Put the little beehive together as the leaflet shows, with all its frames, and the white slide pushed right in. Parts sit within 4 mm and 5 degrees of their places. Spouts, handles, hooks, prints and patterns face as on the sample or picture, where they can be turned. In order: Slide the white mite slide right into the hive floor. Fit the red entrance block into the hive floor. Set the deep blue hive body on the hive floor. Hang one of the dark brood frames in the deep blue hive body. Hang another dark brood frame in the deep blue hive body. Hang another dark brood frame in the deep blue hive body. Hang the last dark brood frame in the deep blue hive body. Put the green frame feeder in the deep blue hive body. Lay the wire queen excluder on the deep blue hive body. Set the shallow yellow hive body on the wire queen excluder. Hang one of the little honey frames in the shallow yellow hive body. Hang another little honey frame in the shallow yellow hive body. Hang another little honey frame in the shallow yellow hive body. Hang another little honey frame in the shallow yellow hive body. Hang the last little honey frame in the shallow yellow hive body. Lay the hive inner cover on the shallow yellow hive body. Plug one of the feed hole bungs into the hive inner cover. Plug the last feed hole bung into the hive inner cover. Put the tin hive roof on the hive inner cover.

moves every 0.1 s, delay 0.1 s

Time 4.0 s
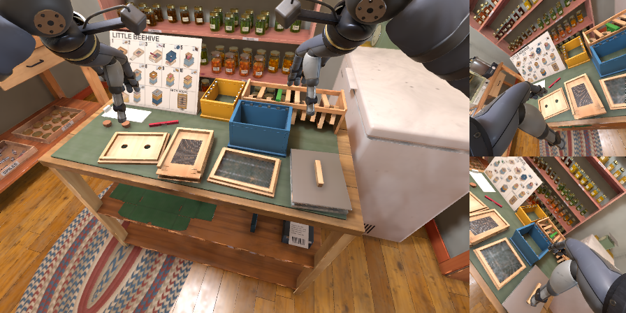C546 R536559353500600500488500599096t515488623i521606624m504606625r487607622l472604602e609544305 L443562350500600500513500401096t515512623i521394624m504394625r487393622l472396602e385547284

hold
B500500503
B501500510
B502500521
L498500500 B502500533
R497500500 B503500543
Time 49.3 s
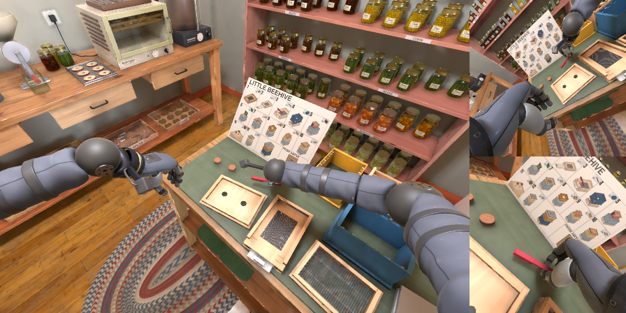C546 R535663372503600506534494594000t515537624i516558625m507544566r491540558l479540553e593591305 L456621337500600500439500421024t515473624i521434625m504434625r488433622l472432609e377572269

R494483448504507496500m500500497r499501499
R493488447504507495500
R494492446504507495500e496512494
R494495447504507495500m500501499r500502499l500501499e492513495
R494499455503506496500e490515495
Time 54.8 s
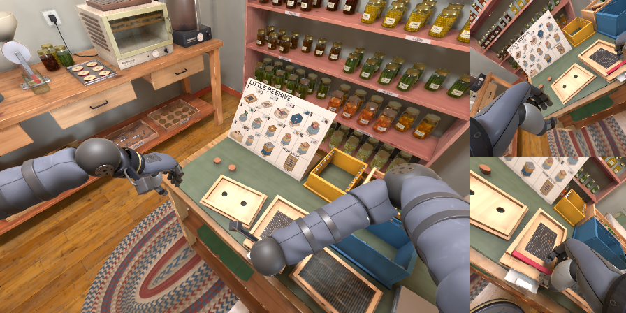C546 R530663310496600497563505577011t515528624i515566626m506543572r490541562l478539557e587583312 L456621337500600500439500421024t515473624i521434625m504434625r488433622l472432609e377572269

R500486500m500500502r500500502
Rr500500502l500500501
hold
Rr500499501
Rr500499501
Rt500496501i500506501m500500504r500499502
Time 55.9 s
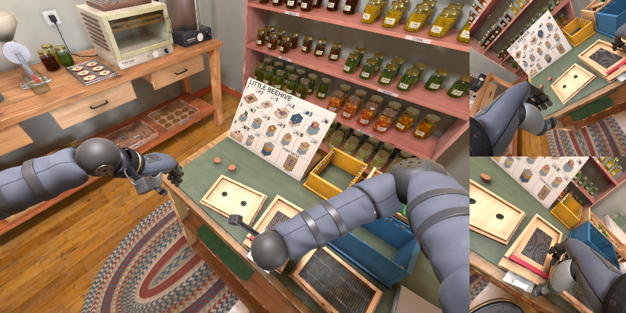C546 R530658310496600497563505577078t515496625i518600626m504578622r488563617l478549600e588582312 L456621337500600500439500421024t515473624i521434625m504434625r488433622l472432609e377572269

Rm501518500r501524500l496537498
Rm501507499r501511498l501514495
Rt500502501i500499501m500502499r500505499l501502499
R506496499501501499500t500514502i500487502m500490500r500491499l501491504
R517491498503501497500t500517501i500485501m500488500l500492504e509492499
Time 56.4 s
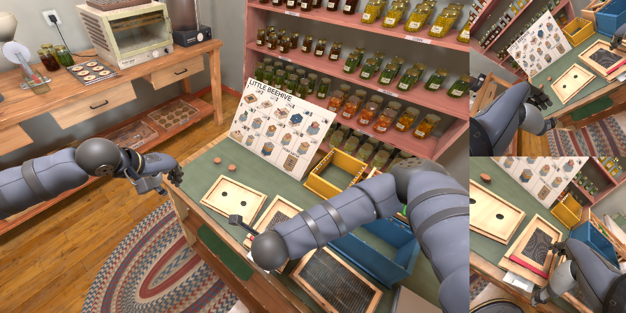C546 R530657310497600497563504577096t515489623i521605625m504604625r487604622l472600604e588582312 L456621337500600500439500421024t515473624i521434625m504434625r488433622l472432609e377572269

R529487498505501495500i500489500m500488500r500488500l500492503e516488497
R540484497507501494500t500509499i500492499m500488500r500488500l500489502e524485493
R546483497508501492500t499514500i500489500m500488500r500488500l500489501
R548486496508501491500t500515500i500489500m500488500r500488500l500487500
R549490496508501491500t500512500i500488500m500488500r500488500l500489500e534494478
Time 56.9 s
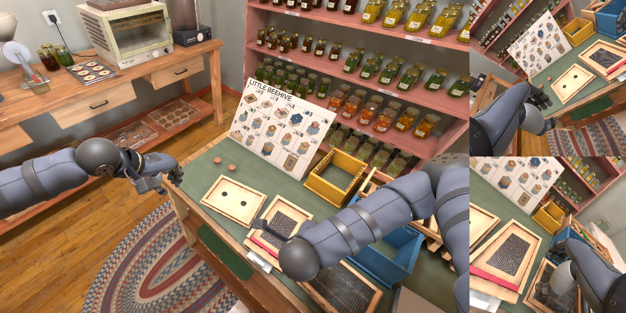C546 R553649310510599510564486575050t515515624i521581626m504581625r488581621l472580609e601574307 L456621337500600500439500421024t515473624i521434625m504434625r488433622l472432609e377572269

R549493496508501492500t500509500i500488500m500488500r500488500l500494500e540500467
R549495496508501491500t500499500i500499500m500499500r500495500e542503460
R550495496509501491500t500505499i500497499m500499499r500496500l500497500e540502454
R550496496509501491500t500503500i500496500m500496500e537498452
R549496496508501491500i500495500m500495500l500497500e532494452
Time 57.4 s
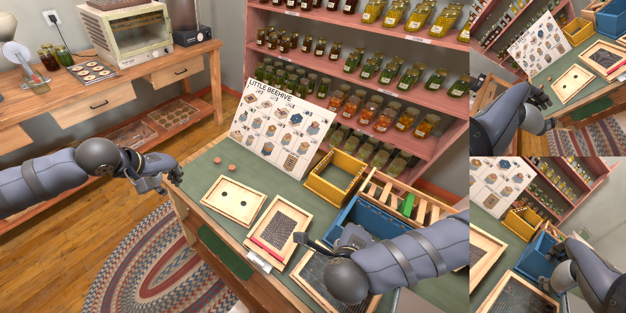C546 R581646308525593525561464570032t515524624i521571625m504572625r488570622l472572609e623574285 L456621337500600500439500421024t515473624i521434625m504434625r488433622l472432609e377572269

R541496498507501493500t500499500i500499500m500499500r500499500e524493458
R531497499506501494500t500504499i500498499m500499499e516494470
R519499499t500499500i500499500m499500500
R507500500501500499500t500503500i500498500m500498500
Rt500507499i500496500m500498500
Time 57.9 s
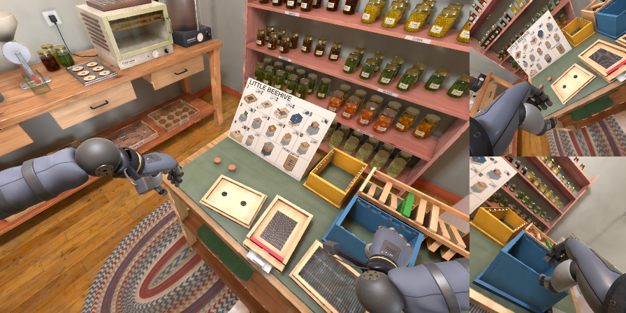C546 R596644308534588532559454566028t515525624i521568625m504569625r488569622l472571609e632571271 L456621337500600500439500421024t515473624i521434625m504434625r488433622l472432609e377572269

Rt501510498i500495499m500497499
Rt500498500i500501500m500500501
Rm500501501
Rt499493502
hold
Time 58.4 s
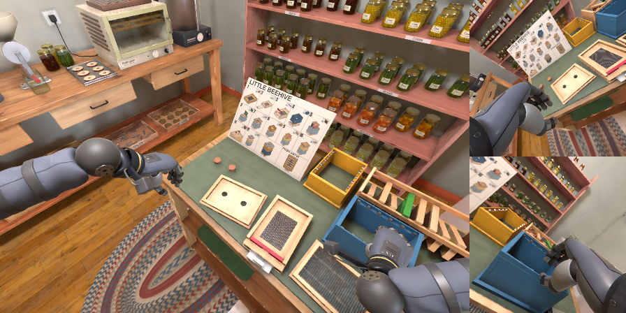C546 R595644308534588532559453566027t515525624i521568625m504568626r488569622l472571609e632571271 L456621337500600500439500421024t515473624i521434625m504434625r488433622l472432609e377572269

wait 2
R500501500
R500510500
R500520500
R500526500501500499500
R499528500e492520505
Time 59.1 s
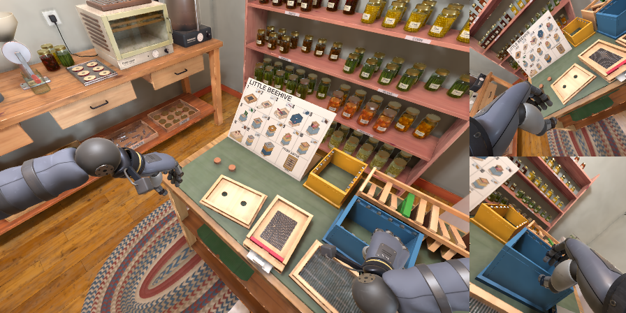C546 R595652308534588533558453566027t515525625i521568625m504568626r488569622l472571609e629575274 L456621337500600500439500421024t515473624i521434625m504434625r488433622l472432609e377572269

R499525500e494517501
R500520499e495512502
R500512500
hold
hold
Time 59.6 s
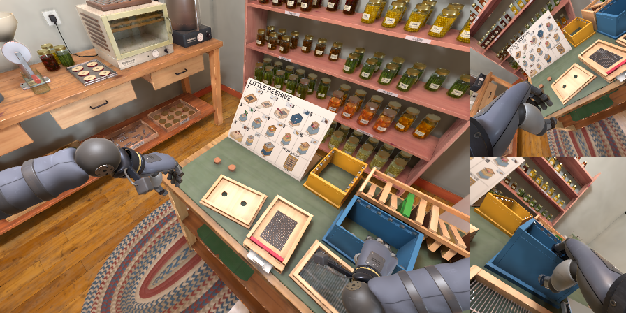C546 R595661308534588533558452566027t515525625i521568625m504568626r488569622l472571609e627582275 L456621336500600500439500421024t515473624i521434625m504434625r488433622l472432609e377572269

hold
Rt500507500i500496501m500494500r500495500l500495500
hold
Rt500506500i500495500m500494500r500495500l501500500
Rt500506500i500493500m500494500r500495500
Rt500500499i500493500m500494500r500495500l500502500
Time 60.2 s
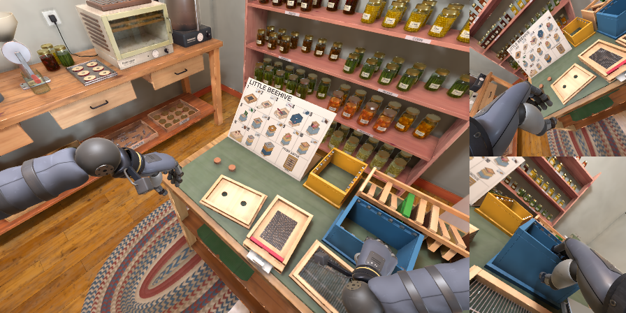C546 R595660308534588533558452566014t515532625i521562626m504561626r488563622l473569609e627581275 L456621337500600500439500421024t515473624i521434625m504434625r488433622l472432609e377572269

Ri500499499m500494499r500495500
Ri500500499m500494499r500495500
Rm500496500r500495500
Rt501512497i500492498m500498498r500497499l500499500
Rt502523493i499486496m501496497r500497499
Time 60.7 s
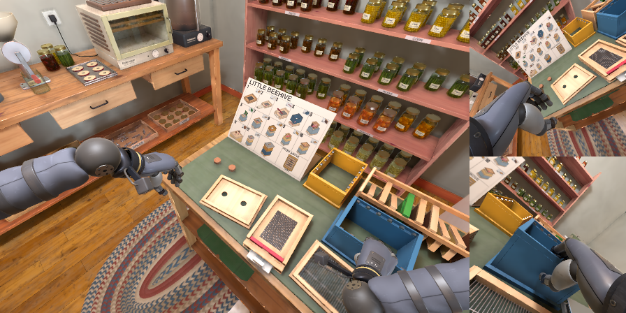C546 R595660308534588533558452566012t515530624i521559625m504555626r487557622l472569609e627581275 L456621337500600500439500421024t515473624i521434625m504434625r488433622l472432609e377572269

Rt503530489i499484495m501493496r500496498l500498500
Rt503528489i499488495
Ri499487495m500492496r501495498l500498500
hold
Rl501498500
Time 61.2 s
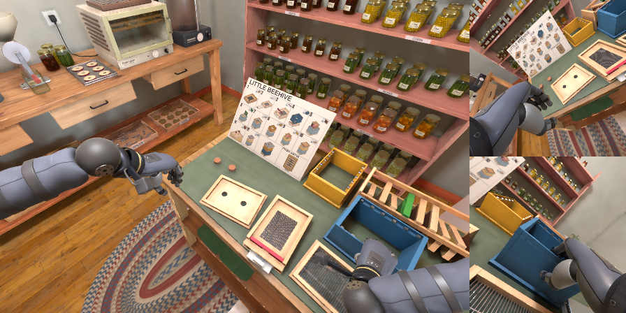C546 R595661308534588533558453566007t515534624i520557625m504555625r488556621l472567609e627581274 L456621336500600500439500421024t515473624i521434625m504434625r488433622l472432609e377572269

Rl501498500
R500495500
R500488500
R500480500t501525490i500485494r500498499l500498500
R500473499
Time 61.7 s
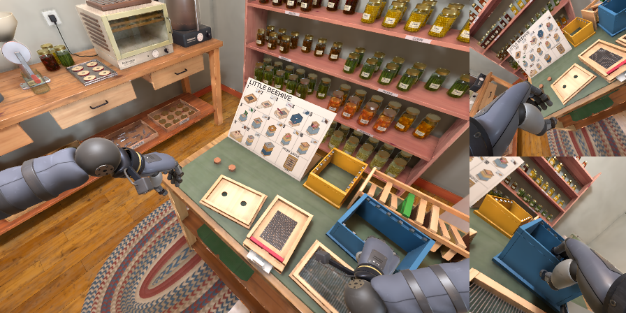C546 R595657308534588533558453566006t517535623i520557625m504555625r488554621l473565609e627580274 L456621336500600500439500421024t515473624i521434625m504434625r488433622l472432609e377572269

R500473499
R500478500t500523491i498484493m501491496l500498500
R500487500
R500495500
Rt499522491i499483493l500498500
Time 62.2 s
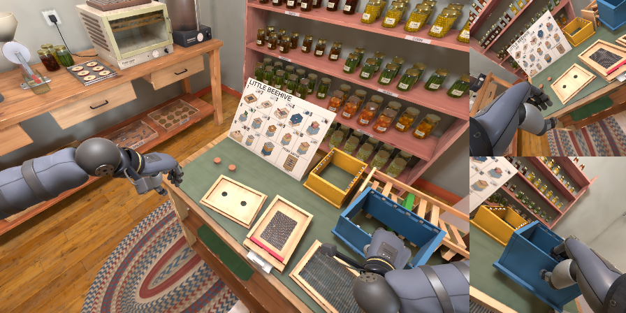C546 R595647308534588533558453566006t516535623i521558626m504555625r487555621l473562609e631574270 L456621337500600500439500421024t515473624i521434625m504434625r488433622l472432609e377572269

hold
hold
R500497499l500498499 L500498499
R500490499e500490502 L500491500e500489500
R499482500e499481503 L500483500e500480500
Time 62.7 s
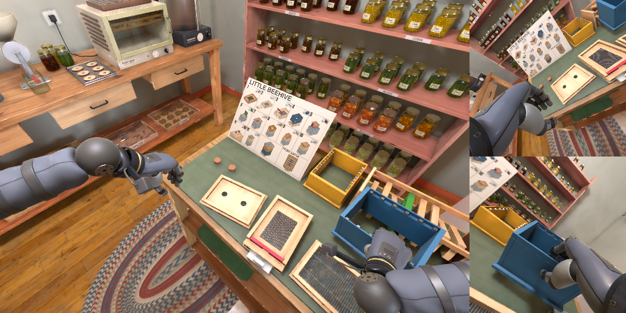C546 R595646308534588533558453566006t516535623i522557626m504555625r487555621l473558609e631573270 L456621336500600500439500421024t515473624i521434625m504434625r488433622l472432609e377571269

R499477500e499477502 L499477500e500476500
R500476499e500477500 L499477499e500477500
R500477499e500478500 L500478499e500478500
R500483500e500483501 L500484499e500482500
R500492500e499492501 L500492500
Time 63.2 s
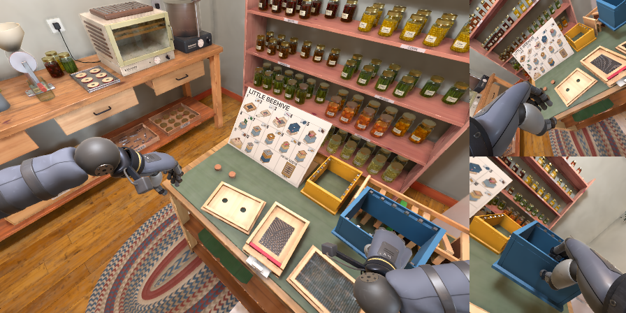C546 R595646308534588533558453566006t516535623i522557626m504555625r487555621l473558608e631574270 L456621336500600500439500421024t515473624i521434625m504434625r488433622l472432609e377572269

hold
hold
Rt498522491r501497499
hold
hold
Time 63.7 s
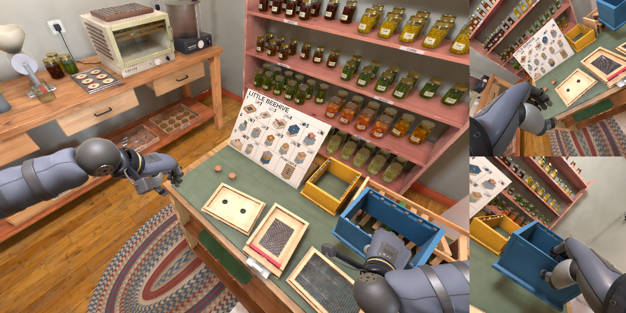C546 R595647308534588533558453566006t516535623i522557625m504555625r488555621l473558608e631573270 L456622336500600500439500421024t515473624i521434625m504434625r488433622l472432609e377571269

Re501502496
Re503505489
Re503506487
Re502506488
Re502506488
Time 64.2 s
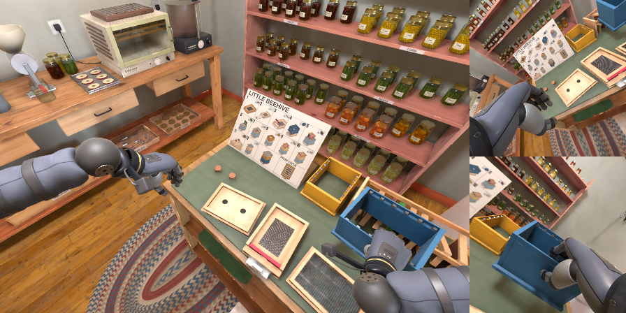C546 R595647308534588533558453566006t516535623i522557625m504555625r488555621l473558608e632576266 L456621336500600500439500421024t515473624i521434625m504434625r488433622l472432609e377571269

Re502506487
Re502506487
Re502506487
Re501506488
Re501507486
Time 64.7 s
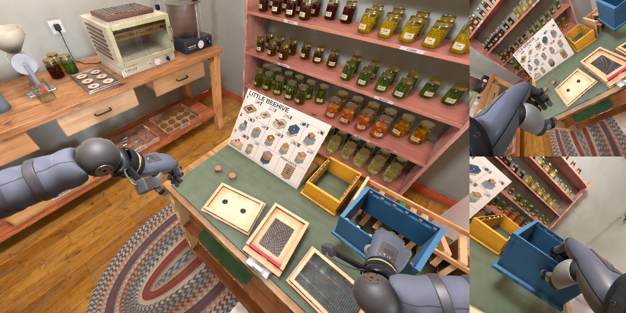C546 R595646308534588533558453566006t516535623i522557625m504555625r488555621l473558608e633579259 L456621336500600500439500421024t515473624i521434625m504434625r488433622l472432609e377571269

Rt497521491i498483492e500507487
Re500507486
Re500508485
Re500508484
Re498509483
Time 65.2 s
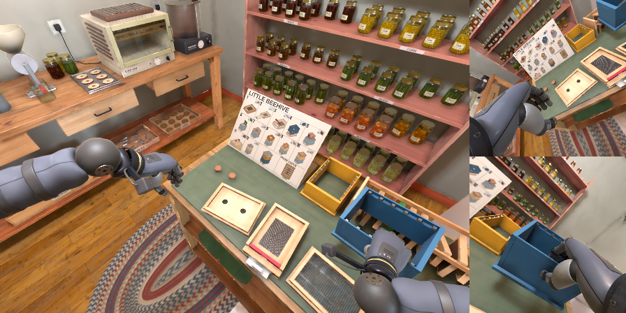C546 R595646308534588533558453566006t514535623i520556625m504555625r488555621l473558608e633583251 L456621336500600500439500421024t515473624i521434625m504434625r488433622l472432609e377571269

R499499500e498510481
Re497511480
Re496512478
Re494513476
Re492514475
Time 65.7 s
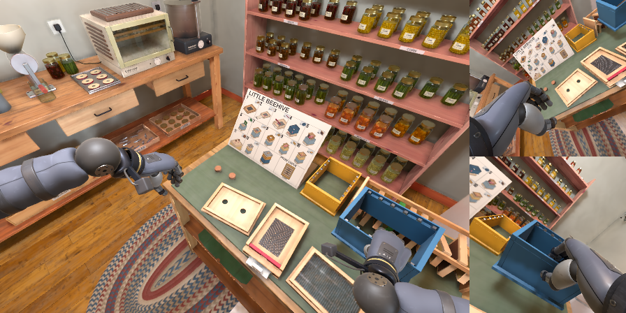C546 R595647308534588533558453566006t514534623i520556625m504555625r488555621l473558608e631589239 L456621336500600500439500421024t515473624i521434625m504434625r488433622l472432609e377571269

R500499500e490515472
Re487517469
Re484518468
Rt500522492e481519468
Re477520467
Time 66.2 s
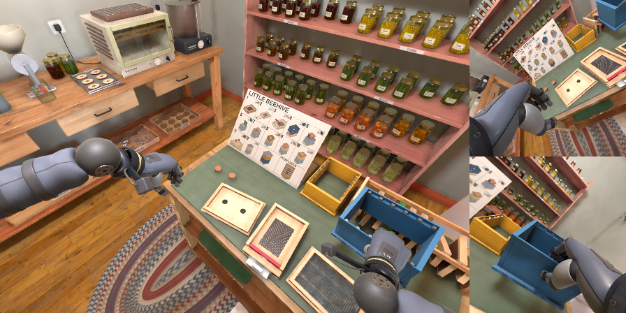C546 R595647308534588533558453566006t514534623i520556625m504555625r488555621l473558608e623598223 L456622336500600500439500421024t515473624i521434625m504434625r488433622l472432609e377571269

Re473520467
Re470519469
Re467519470
R499499500501498499500e474513476
R496497501501493500500e493499487
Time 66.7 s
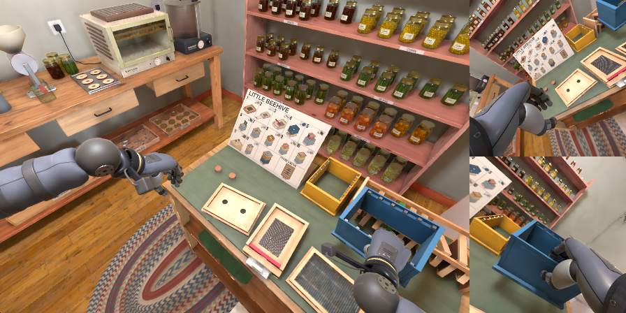C546 R595647308534588533558453567006t514534624i520556625m504555625r488555621l473558608e608608207 L456622336500600500439500421024t515473624i521434625m504434625r488433622l472432609e377571269

R492496502501489500500e510487495
R489496503501485500500
R487496503500482501500
R486497503500482501500
R486498504500482501500
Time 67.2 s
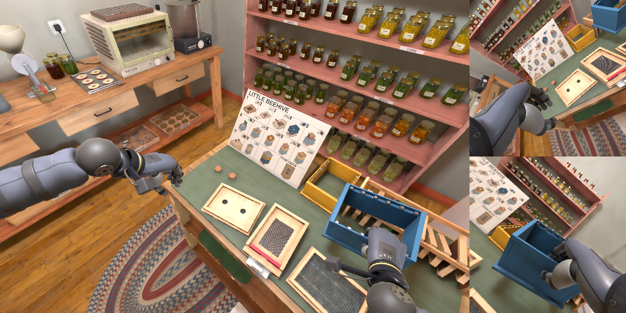C546 R589645310522588541537453580006t514534624i520556625m504555625r488555621l473558608e617598206 L456622336500600500439500421024t515473624i521434625m504434625r488433622l472432609e376571269

R486498504500481501500
R487499504500481501500e521475511
R487500504500482501500e519477513
R487501504500482501500
R487502504500482500500
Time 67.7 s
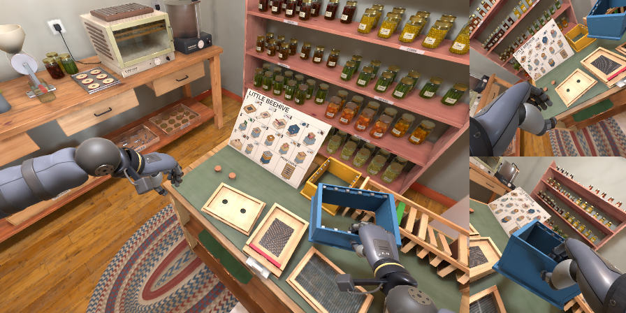C546 R580645312505589545508454589006t514534624i520556625m504555625r488555621l473558608e627585212 L456621336500600500439500421024t515473624i521434625m504434625r488433622l472432609e376571269

R487502504500482500500
R487503504499481500500
R487504504499481501500
R487504505500482501500
R487505505500482501500
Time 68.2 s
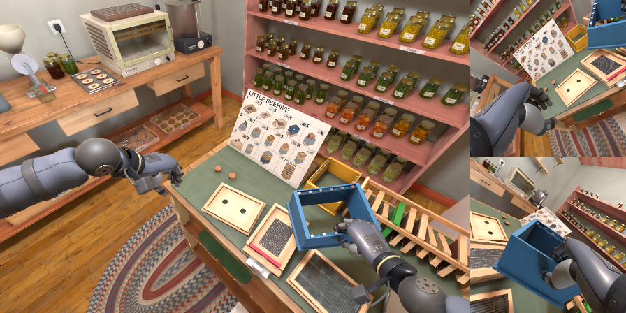C546 R573647314490590543480456587006t514534624i520556625m504555625r488555621l473558608e632579218 L456622336500600500439500421024t515473624i521434625m504434625r488433622l472432609e377571269

R487505505500482500500
R487505505499482500500t501522492r500498499
R486506505499482501500
R486507505500482501500
R487508505500481500500
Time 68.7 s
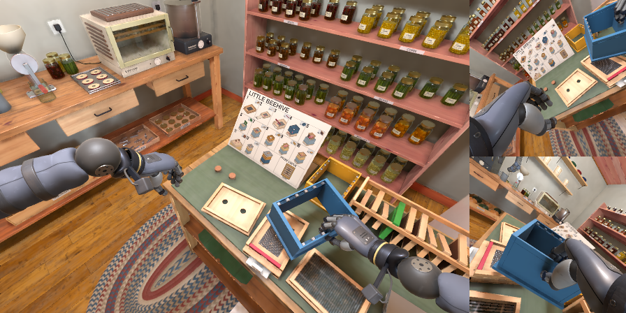C546 R565651317475590536451457576006t514534624i520556625m504555625r488555621l473558608e634579227 L456622336500600500439500421024t515473624i521434625m504434625r488433622l472432609e377571269

R487508505499481500500
R486508506499482500500
R486509506499482500500
R487510506499482500500
R488509505499484501500
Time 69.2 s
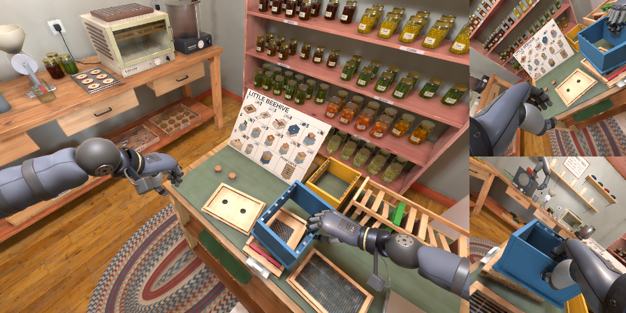C546 R558656319466591523427459555006t514534624i520556625m504555625r488555621l473558608e634583240 L456621336500600500439500421024t515473624i521434625m504434625r488433622l472432609e377571269

R490506503500488501500
R494504502500492500500
R497501501
R499499500
hold
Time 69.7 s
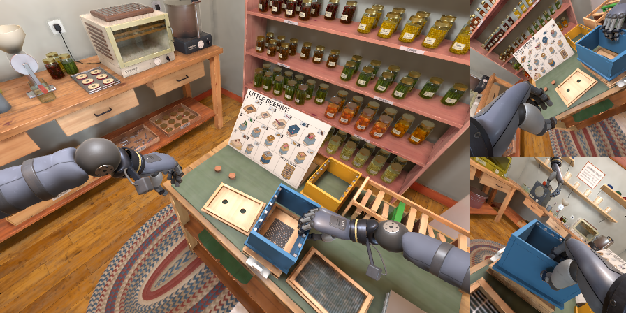C546 R554659321462591516419459543006t514534624i520556625m504555625r488555621l473558608e631588247 L456621336500600500439500421024t515473624i521434625m504434625r488433622l472432609e377571269

hold
R499501500499502500500
R497502501497504499500
R497502501496504498500
R498503501497504498500
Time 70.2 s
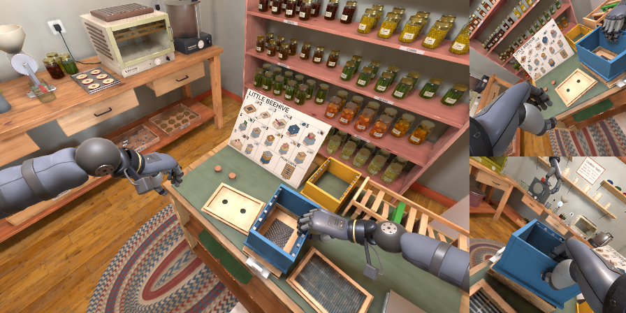C546 R553660321465592514421462548006t514534624i520556625m504555625r488555621l473558608e632587249 L456621336500600500439500421024t515473624i521434625m504434625r488433622l472432609e377571269

R499505500498503499500
R499506500
R499504501500500501500
R499502503
R499502504499500500500
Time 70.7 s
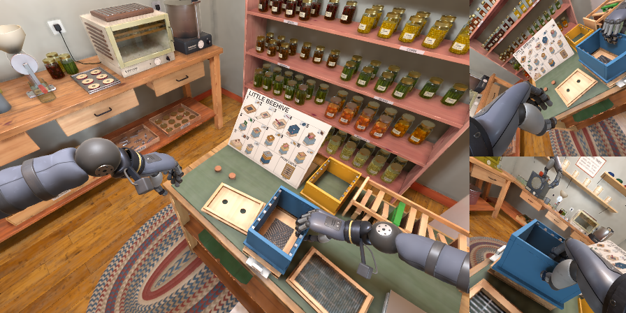C546 R553662321466593513422464551006t514534624i520556625m504555625r488555621l473558608e631588250 L456621336500600500439500421024t515473624i521434625m504434625r488433622l472432609e377571269

R499503504497500499500
R499502504496500499500
R499501503496500499500
R499500501498500499500
Rt502521492i500483492r500498499
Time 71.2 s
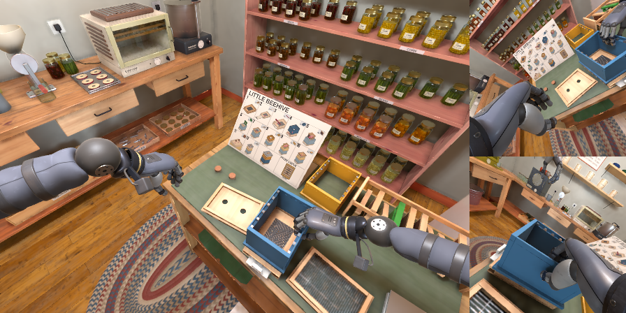C546 R552664323468594507421469553006t514534624i520556625m504555625r488555621l473558608e631587255 L456622336500600500439500421024t515473624i521434625m504434625r488433622l472432609e377571269

hold
hold
R499500500500500500500t500511497i498492497m500496498r500499500
R499499500t499500500i499500500m500501500r500501500
Rt499499500i499502500m500502500r500502500l500502500
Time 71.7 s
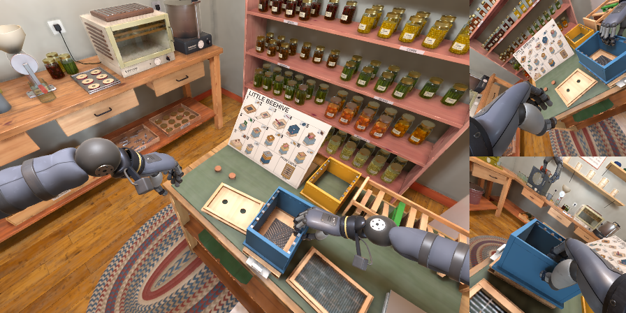C546 R552664323468594507421469553008t515533624i521557625m504555625r488556621l473558608e631587255 L456622336500600500439500421024t515473624i521434625m504434625r488433622l472432609e377571269

R500499500t499498500i500503500m500503500r500503500l500503500
R500499500t500497500i499503500m500504500r500504500l500505500
Ri500503500r500504500
Rm500503500r500503500l500503500
Rt500501500i500502500m500504500r500504500
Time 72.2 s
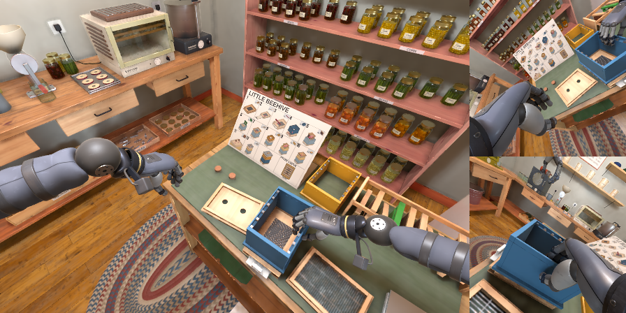C546 R552663323468594507421469553015t515530624i521561625m504560626r488560621l473563608e631587255 L456621336500600500439500421024t515473624i521434625m504434625r488433622l472432609e377571269

R500498500t500501500i500502500l500502501
R500489500
R500477500
R500464499
R500456499
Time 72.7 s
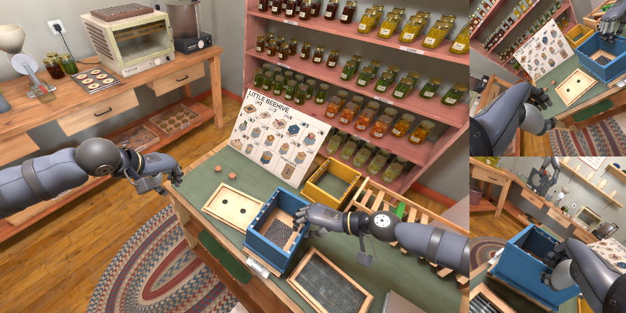C546 R552656323468594507421469553018t515530624i521563625m504564626r488564621l473566609e632583256 L456622336500600500439500421024t515473624i521434625m504434625r488433622l472432609e377571269

R500461500
R499472500
R499486500
R500496500
hold
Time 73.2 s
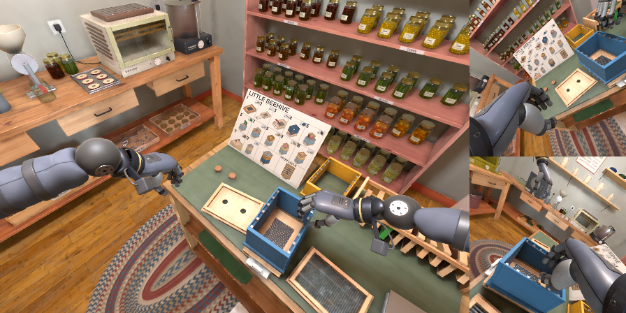C546 R552641323468594508421469553018t515530624i521563625m504564626r488564621l473566609e636568257 L456622337500600500439500421024t515473624i521434625m504434625r488433622l472432609e377571269

hold
Ri500501500
Rt500495501i499507502m500497497r500499500
Rt500483503i498520503m501485485r501489493l501495498
Rt500469501i496530501m501482469r502476473l505480487
Rt500465498i495532497m502485459r502479458l507473469
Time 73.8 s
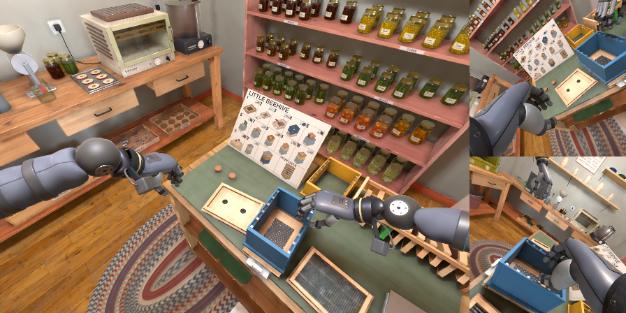C546 R552641323468594507421469553030t515520627i520577628m505553615r488556616l473562608e636569257 L456621336500600500439500421024t515473624i521434625m504434625r488433622l472432609e377571269

Rt500474496i496522495m501495467r502489460l505482459
Rm501499485r501499476l501493468
Rm500500495r500501491l500500485
Rm500500497r500500495l500501494
Rt501502501i499500500r500501496l500501496
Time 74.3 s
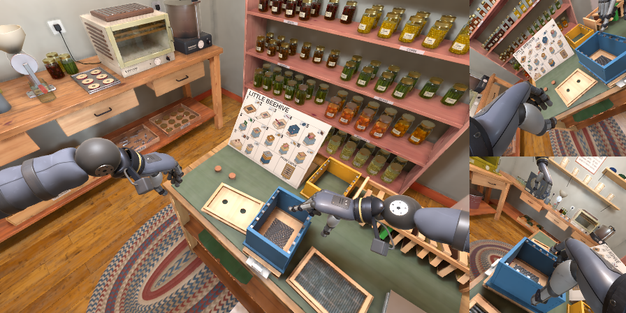C546 R552641323468594507421469553069t515488623i515601625m506543577r490539570l479538563e636569257 L456621336500600500439500421024t515473624i521434625m504434625r488433622l472432609e377571269

R506501503500500499500t501514501i500492500
R516503507500501498500t500516501i500490500
R528505512500502496500t499513500i500490499
R539507516499503495500t500511500i500490500
R544508518499503495500t500514500i500488500
